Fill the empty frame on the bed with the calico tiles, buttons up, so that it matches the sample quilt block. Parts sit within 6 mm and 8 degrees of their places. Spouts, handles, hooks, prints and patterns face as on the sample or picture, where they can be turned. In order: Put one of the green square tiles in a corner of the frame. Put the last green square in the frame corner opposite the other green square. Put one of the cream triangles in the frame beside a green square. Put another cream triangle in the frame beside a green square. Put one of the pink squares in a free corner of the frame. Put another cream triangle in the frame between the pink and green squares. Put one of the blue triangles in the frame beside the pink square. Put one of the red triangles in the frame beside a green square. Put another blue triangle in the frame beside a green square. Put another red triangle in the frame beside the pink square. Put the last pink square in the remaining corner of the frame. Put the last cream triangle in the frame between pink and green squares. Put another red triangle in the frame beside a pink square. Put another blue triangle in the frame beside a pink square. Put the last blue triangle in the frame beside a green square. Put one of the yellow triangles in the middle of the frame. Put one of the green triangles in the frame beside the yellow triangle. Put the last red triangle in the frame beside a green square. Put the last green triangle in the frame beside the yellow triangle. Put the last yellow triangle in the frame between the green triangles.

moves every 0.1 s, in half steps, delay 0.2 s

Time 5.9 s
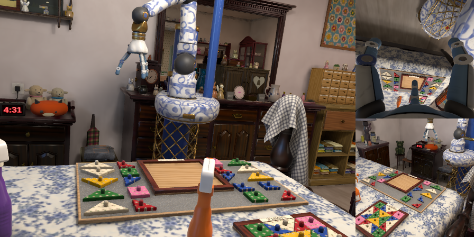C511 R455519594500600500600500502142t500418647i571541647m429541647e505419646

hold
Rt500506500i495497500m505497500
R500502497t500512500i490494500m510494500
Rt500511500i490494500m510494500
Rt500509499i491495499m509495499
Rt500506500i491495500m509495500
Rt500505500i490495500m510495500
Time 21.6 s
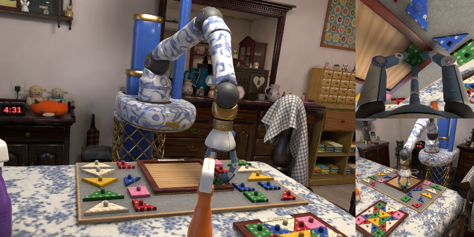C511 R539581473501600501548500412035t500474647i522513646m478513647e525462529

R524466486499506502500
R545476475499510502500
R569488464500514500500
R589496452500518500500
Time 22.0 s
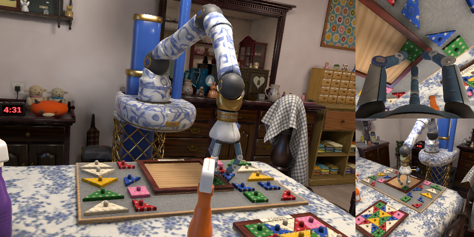C511 R542574471500600500545500411036t500474647i522513646m478513647e525459531

R592502449498518499500
R581506456498516499500
R561512467498512499500
R541518479498508499500
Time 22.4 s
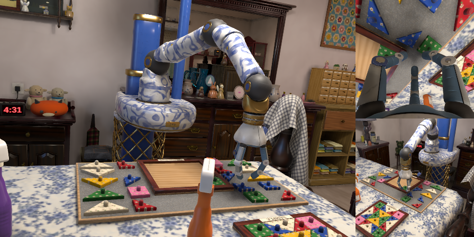C511 R560574461500600500534500406036t500474647i522513646m478513647e531471528

R523518488
R508512494500502497500
R501506498
hold
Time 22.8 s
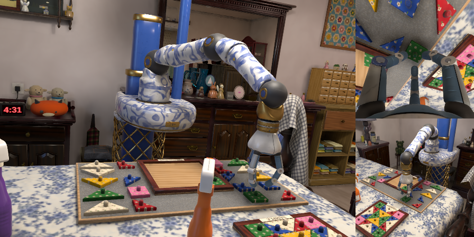C511 R568577457500600500529500404036t500474647i522513646m478513647e533484525

hold
R500500500
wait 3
R497522497t500504500i497498500m503498500
R497540497t500510500i493496500m508496500
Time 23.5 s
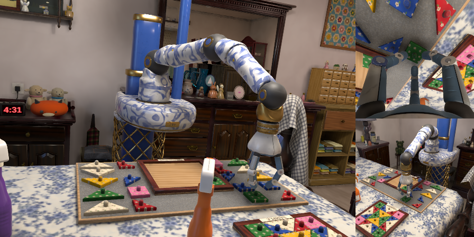C511 R568578457501600500529500404036t500474647i522513646m478513647e533484525

R497534497t500513500i490494500m511494500
R500514500t500506500i490494500m510494500
Rt500506500i495497500m505497500
Rt500501499m502499499
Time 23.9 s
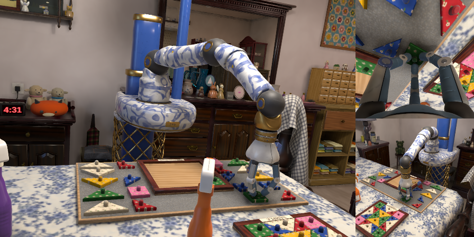C511 R567584457500600500529500404017t500485647i515509647m485508647e533488523

Rt500506498i496498498m505497497
R500496500t500508496i491495495m509495495
R500488500t500509497i490494495m510494495
R499478502t500507497
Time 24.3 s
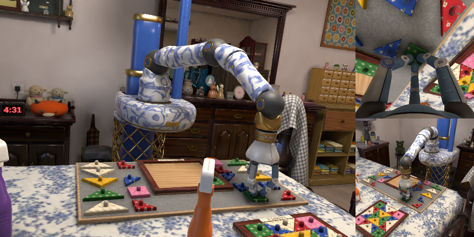C511 R567584457501600500529500404008t500488646i511507646m490506646e533488523

R495468503
R485462508
R463458516t500506497i493496496m507496496
R439460530
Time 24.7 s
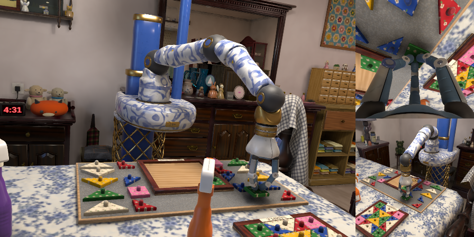C511 R566579457501600500529500404006t500489646i511506646m491505646e533485524

R413474545502498501500t500505498m506496497
R396490554i494497497
R385498558502498501500e465422526
R385500558m505497497
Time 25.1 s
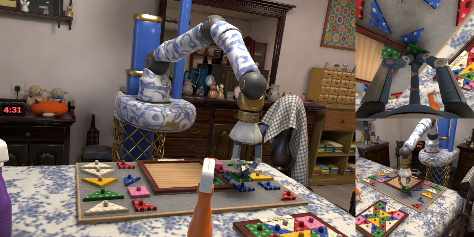C511 R552572465501600500530499405007t500489646i511506646m491506646e530468529

R385500558500498503500t500504497i495497497
R383500559t500504498
R383500559502498501500i496498498m504498498
R385502558502498501500t500506497i493496496m507496496
